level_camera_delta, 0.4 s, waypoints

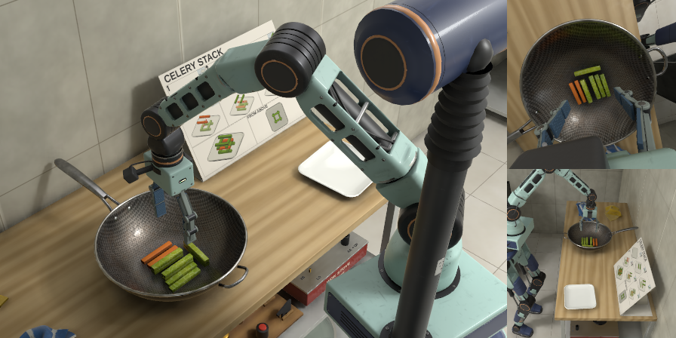R -173 1062 1095, 1 100 -1, 65 -1 -76, 100. Base. Camera 1204, 0 64 77, 100 0 0

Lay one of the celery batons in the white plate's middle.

R495514498500502501500 B500500500
